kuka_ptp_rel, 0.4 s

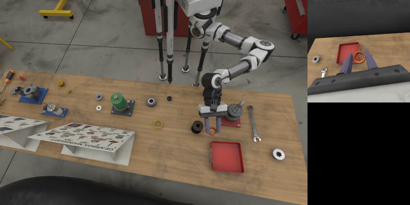R joints -31 95 76 108 125 78 -63, 832 -225 995, 74 -20 -64, -27 -96 -1, 36. Torso joints 536. Base. Camera 943 -468 1715, -43 5 -90, 32 94 -10

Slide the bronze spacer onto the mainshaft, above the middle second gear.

PTP_REL {A1 -10.81, A2 1.67, A3 -7.65, A4 11.84, A5 -6.62, A6 5.32, A7 -0.69}
GRIP(0.3)
